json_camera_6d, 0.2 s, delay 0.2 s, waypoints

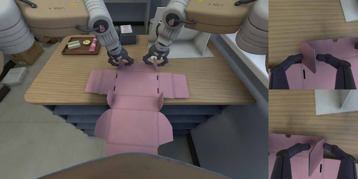R 102 -140 596, -10 32 94, 99 11 7, 33, tips 0 -15 130, 0 34 137. L -58 -134 590, 15 24 96, 99 4 -17, 34, tips 0 15 129, 0 -36 137. Base. Head 0 54. Camera 1310, 0 -58 -82
{"right": {"position": [0.102, -0.140, 0.596], "rotation": [0.083, -0.941, 0.328, 0.991, 0.111, 0.069], "gripper": 0.033, "thumb": [0.000, -0.015, 0.130], "index": [0.000, 0.034, 0.137]}, "left": {"position": [-0.058, -0.134, 0.590], "rotation": [0.078, -0.970, 0.229, 0.985, 0.040, -0.168], "gripper": 0.034, "thumb": [0.000, 0.015, 0.129], "index": [0.000, -0.036, 0.137]}, "base": [0.000, 0.000, 0.000], "head": [-0.001, 0.951]}

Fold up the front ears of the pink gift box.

{"right": {"position": [0.076, -0.126, 0.614], "rotation": [0.077, -0.942, 0.327, 0.967, 0.151, 0.206], "gripper": 0.003, "thumb": [0.000, -0.015, 0.130], "index": [0.000, 0.005, 0.125]}, "left": {"position": [-0.032, -0.117, 0.607], "rotation": [0.079, -0.971, 0.225, 0.952, 0.006, -0.306], "gripper": 0.006, "thumb": [0.000, 0.016, 0.129], "index": [0.000, -0.008, 0.126]}, "base": [0.000, 0.000, 0.000], "head": [-0.001, 0.951]}
